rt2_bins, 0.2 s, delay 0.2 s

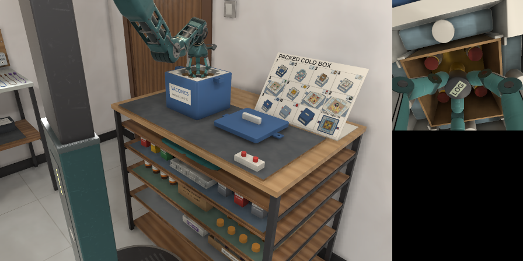R 544 300 1033, 2 0 -100, -56 -83 -1, 28, tips 0 -22 151, 20 11 152, -19 11 151. Base. Camera -265 -881 1438, 50 75 -44, 83 -56 0

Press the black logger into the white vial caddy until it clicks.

0 127 127 130 128 128 128 232 128 126 130 130 130 131 126 129 131 128 128 128
